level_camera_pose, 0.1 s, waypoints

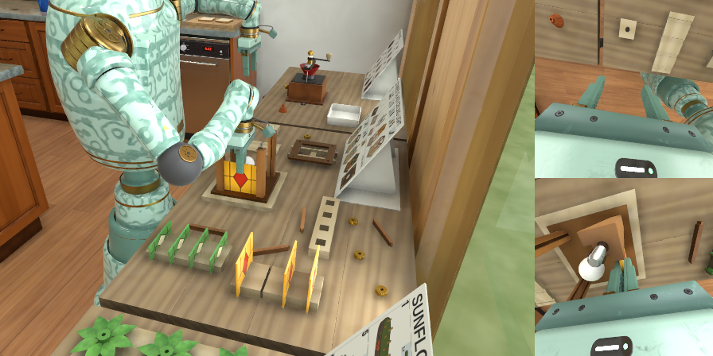R -59 564 999, -1 100 0, -25 -1 -97, 3. L -53 427 1501, 2 100 1, -34 1 -94, 64. Base. Camera 1468, 1 51 86, 100 -3 0
R485641500499600500475499403003 L487607625502600501466501406064 B500500500

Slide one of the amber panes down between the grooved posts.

R485643500499600500475500403000 L487607625502600501466502406064 B500499501
